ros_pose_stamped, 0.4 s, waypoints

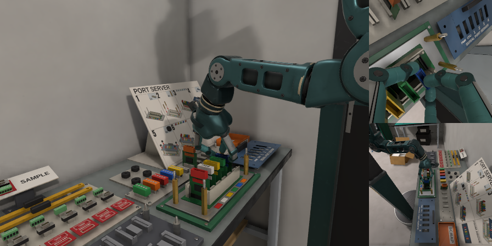R 90 -273 97, -46 -27 -84, -82 49 29, 26, tips 0 -30 152, -2 -1 139, -28 16 153. Base. Camera 415 270 320, -35 -91 -22, -93 37 -3
pose: {position: {x: 0.0902, y: -0.2732, z: 0.0973}, orientation: {x: 0.503, y: -0.818, z: -0.005, w: 0.280}}
gripper: {position: 0.0262}
thumb: {thumb_x: 0.0000, thumb_y: -0.0295, thumb_z: 0.1521}
index: {index_x: -0.0021, index_y: -0.0012, index_z: 0.1390}
middle: {middle_x: -0.0279, middle_y: 0.0161, middle_z: 0.1532}
base: {forward: 0.0000, left: 0.0000, turn_left: 0.000}

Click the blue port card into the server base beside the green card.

pose: {position: {x: 0.0902, y: -0.2727, z: 0.1099}, orientation: {x: 0.503, y: -0.818, z: -0.005, w: 0.280}}
gripper: {position: 0.0414}
thumb: {thumb_x: 0.0000, thumb_y: -0.0377, thumb_z: 0.1520}
index: {index_x: 0.0156, index_y: 0.0088, index_z: 0.1461}
middle: {middle_x: -0.0336, middle_y: 0.0193, middle_z: 0.1525}
